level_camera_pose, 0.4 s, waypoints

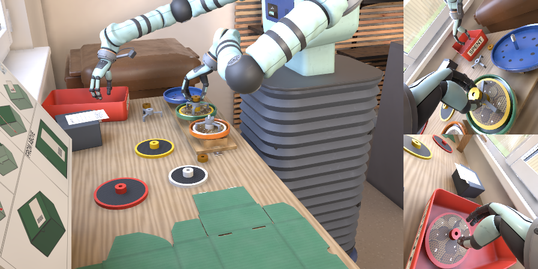R -344 457 1325, 1 100 0, -49 0 -87, 36, tips 13 15 104, 20 63 105, 5 63 105. L -27 439 1228, 0 100 1, 100 0 0, 22, tips 12 -21 104, 20 -56 105, 4 -56 105. Base. Camera 529, -1 42 91, 100 2 0
R414614581501600500451500413036t500500500i500500500m500500500 L493610557500600501600500500022t500500500i500500500m500500500 B500500500

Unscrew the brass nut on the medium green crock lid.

R414614581501600500451501413036 L493609557500600500600500510025t500501500i500498500m500498500
